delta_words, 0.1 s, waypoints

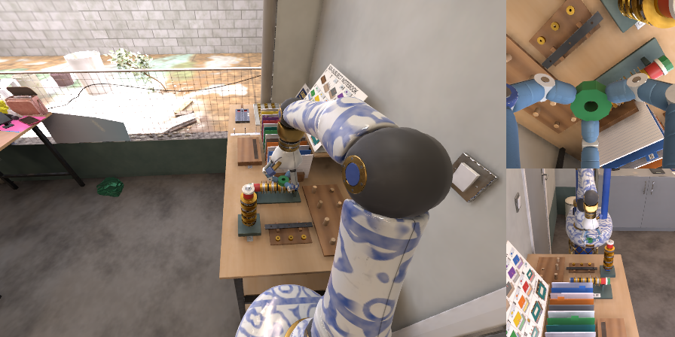R 101 493 469, 0 100 1, -39 -1 92, 31, tips 0 -23 131, 21 12 132, -21 12 132. Base. Camera 735, 0 68 74, 100 0 0

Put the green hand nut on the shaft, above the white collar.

R left 95 up 8 near 17 ccw 8 close 14t500507496i487494492m512494493
